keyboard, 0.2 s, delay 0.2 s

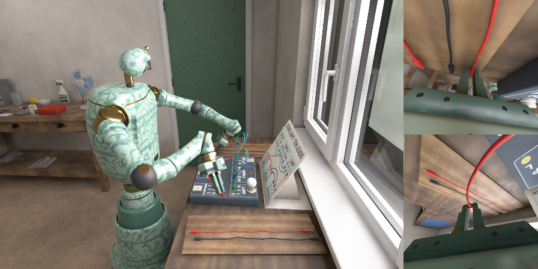R 34 574 825, 26 83 -49, 71 19 68, 10. L 41 692 1421, -57 81 11, -20 0 -98, 10. Base. Camera 717, -2 37 93, 100 7 0

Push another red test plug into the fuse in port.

R> a20 r22 w23 k5 q18 j7 x10 L> x10
